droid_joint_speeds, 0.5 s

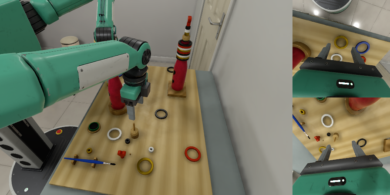R joints 111 26 -113 96 -72 75 -102, 598 -95 139, 0 0 -100, 25 97 0, 70. L joints 112 44 -121 129 93 -68 80, 433 183 63, -1 0 -100, 0 100 0, 70. Torso joints 550. Base. Camera 659 -464 542, -5 73 -69, 100 8 1

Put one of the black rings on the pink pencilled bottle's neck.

[-0.29, -0.45, 0.02, -0.70, -0.01, -0.03, -0.06, 0.36, 0.00, 0.00, 0.00, 0.00, 0.00, 0.00, 0.00, 0.36, 0.000, 0.000, 0.000, 0.000]
